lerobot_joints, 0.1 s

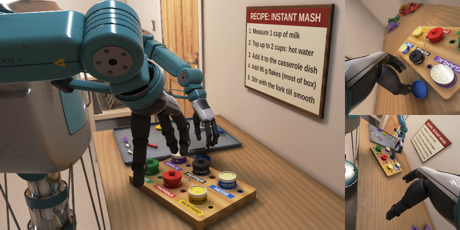R joints 71 94 -66 98 123 -71 -61, 375 -451 302, 0 0 -100, 50 87 0, 96, tips 15 -12 123, 21 106 124, 4 106 125. L joints 78 37 -102 85 90 -32 -18, 507 118 100, 0 0 -100, -47 88 0, 51, tips 15 -14 124, 24 -80 126, 7 -80 125. Torso joints 384. Base. Camera 394 -923 530, 1 95 -31, 100 -2 -5
{"right_j1.pos": 70.7, "right_j2.pos": 93.9, "right_j3.pos": -65.6, "right_j4.pos": 98.3, "right_j5.pos": 123.2, "right_j6.pos": -70.5, "right_j7.pos": -60.7, "right_grip.pos": 100, "right_thumb_x.pos": 15.1, "right_thumb_y.pos": -12.0, "right_thumb_z.pos": 123.1, "right_index_x.pos": 21.2, "right_index_y.pos": 105.7, "right_index_z.pos": 124.2, "right_middle_x.pos": 4.1, "right_middle_y.pos": 106.3, "right_middle_z.pos": 125.3, "left_j1.pos": 78.3, "left_j2.pos": 37.1, "left_j3.pos": -102.4, "left_j4.pos": 85.4, "left_j5.pos": 89.5, "left_j6.pos": -31.5, "left_j7.pos": -17.7, "left_grip.pos": 53, "left_thumb_x.pos": 15.0, "left_thumb_y.pos": -14.0, "left_thumb_z.pos": 124.4, "left_index_x.pos": 24.2, "left_index_y.pos": -80.2, "left_index_z.pos": 125.8, "left_middle_x.pos": 6.6, "left_middle_y.pos": -80.1, "left_middle_z.pos": 125.2, "t1.pos": 384.5, "forward.pos": 0.0, "left.pos": 0.0, "turn_left.pos": 0.0}

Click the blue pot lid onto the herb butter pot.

{"right_j1.pos": 70.7, "right_j2.pos": 93.9, "right_j3.pos": -65.6, "right_j4.pos": 98.3, "right_j5.pos": 123.2, "right_j6.pos": -70.4, "right_j7.pos": -60.7, "right_grip.pos": 100, "right_thumb_x.pos": 15.0, "right_thumb_y.pos": -12.0, "right_thumb_z.pos": 123.1, "right_index_x.pos": 21.2, "right_index_y.pos": 105.6, "right_index_z.pos": 124.3, "right_middle_x.pos": 4.0, "right_middle_y.pos": 106.3, "right_middle_z.pos": 125.3, "left_j1.pos": 76.6, "left_j2.pos": 38.0, "left_j3.pos": -102.1, "left_j4.pos": 84.7, "left_j5.pos": 90.2, "left_j6.pos": -30.7, "left_j7.pos": -20.2, "left_grip.pos": 62, "left_thumb_x.pos": 15.0, "left_thumb_y.pos": -9.3, "left_thumb_z.pos": 124.4, "left_index_x.pos": 24.2, "left_index_y.pos": -83.8, "left_index_z.pos": 125.8, "left_middle_x.pos": 6.6, "left_middle_y.pos": -83.8, "left_middle_z.pos": 125.2, "t1.pos": 385.2, "forward.pos": 0.1, "left.pos": 0.0, "turn_left.pos": 0.0}
